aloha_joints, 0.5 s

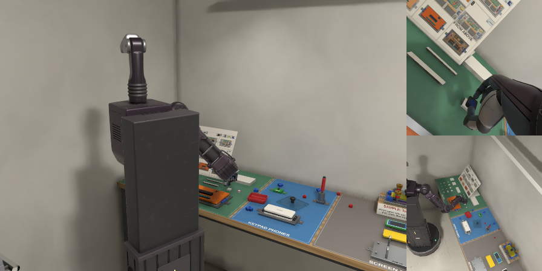R joints -27 35 36 82 14 -52 49, 227 -607 26, 1 -4 -100, 33 -94 4, 9, tips 15 23 91, 15 53 92, 5 36 58, -8 34 52, -18 33 47. Torso joints 789. Base. Camera -965 506 754, 76 -60 -27, -62 -79 1
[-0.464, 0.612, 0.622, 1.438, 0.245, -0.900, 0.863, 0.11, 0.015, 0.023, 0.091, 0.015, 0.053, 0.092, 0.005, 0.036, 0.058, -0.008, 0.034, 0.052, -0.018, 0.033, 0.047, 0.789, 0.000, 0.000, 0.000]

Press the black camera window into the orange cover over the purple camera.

[-0.558, 0.421, 0.612, 1.809, 0.083, -1.084, 0.957, 0.00, 0.015, 0.029, 0.088, 0.016, 0.047, 0.089, 0.005, 0.036, 0.055, -0.009, 0.034, 0.049, -0.017, 0.033, 0.045, 0.789, 0.000, 0.000, 0.000]
